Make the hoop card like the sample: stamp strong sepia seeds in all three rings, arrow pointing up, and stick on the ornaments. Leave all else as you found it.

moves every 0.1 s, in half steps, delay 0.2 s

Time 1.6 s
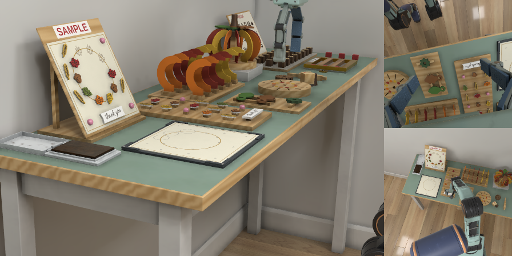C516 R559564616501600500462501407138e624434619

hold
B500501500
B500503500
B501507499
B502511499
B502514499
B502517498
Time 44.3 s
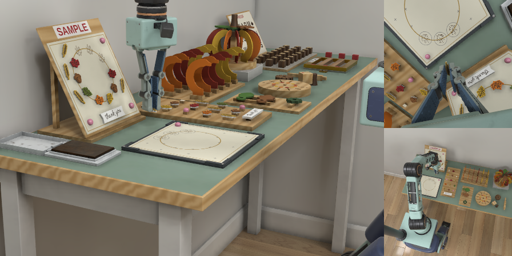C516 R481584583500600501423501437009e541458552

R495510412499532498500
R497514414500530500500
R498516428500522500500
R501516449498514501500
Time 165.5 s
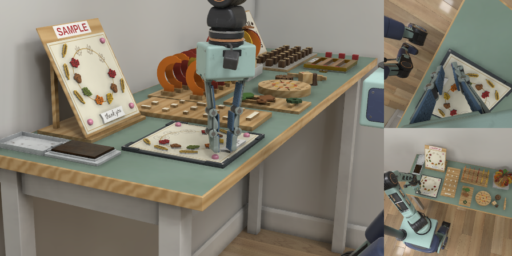C516 R519589535501600500406501467022e560443517

R500470503500498500540
R501440507500492500540
R501428517500478500540
R501434527500468500540
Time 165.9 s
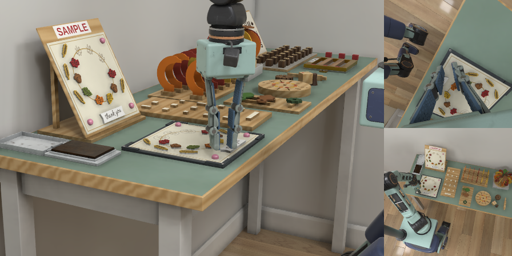C516 R519586535501600500406501467022e562442517

R502446532500464500540
R503460530500462500540
R502470532502462499540
R500474533502462499540
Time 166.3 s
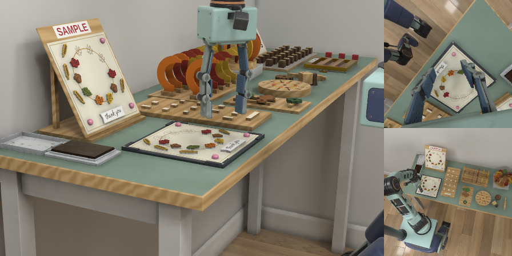C516 R519572540500600500415500448071e573435522

R500478533500462500539
R502482532500462500500
R502486529501464502500
R501488527501468502500
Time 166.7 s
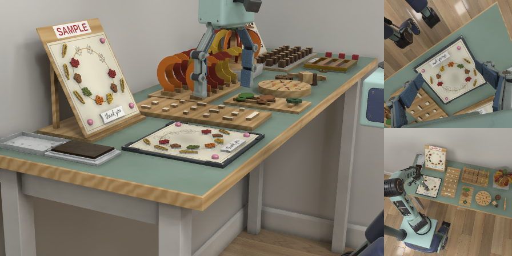C516 R519566547501600500433500426127e577433528

R502492522500476500500
R501494514502482499500
R501498507
R500500503500498500500
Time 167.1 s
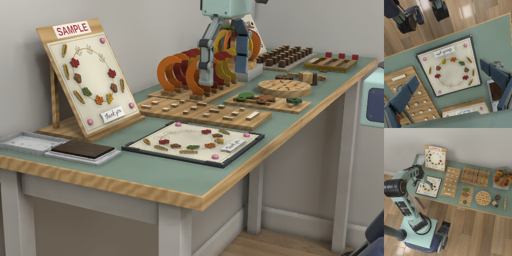C516 R519563552500600500453500412138e579432531

hold
hold
hold
hold
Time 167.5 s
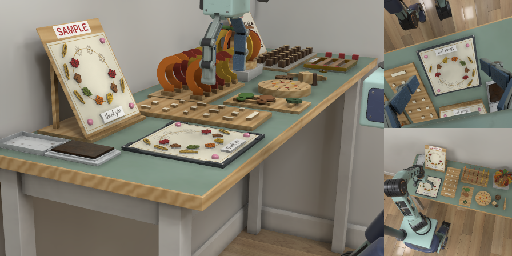C516 R519563554500600500457500410138e579432532

hold
hold
hold
hold
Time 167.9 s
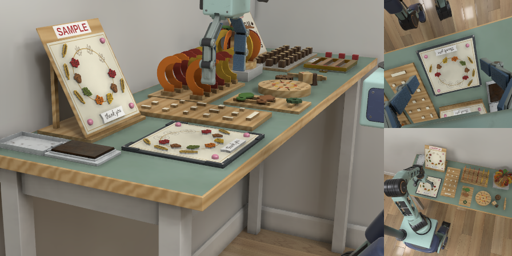C516 R519563553500600500456500410138e579432532

hold
hold
hold
hold
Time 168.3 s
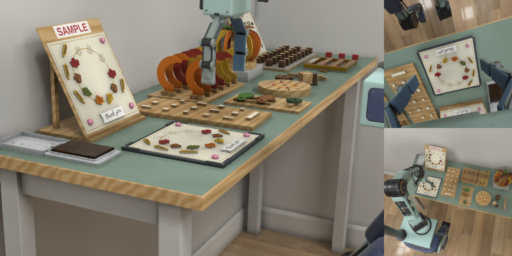C516 R519563553500600500456500410138e579432532

done
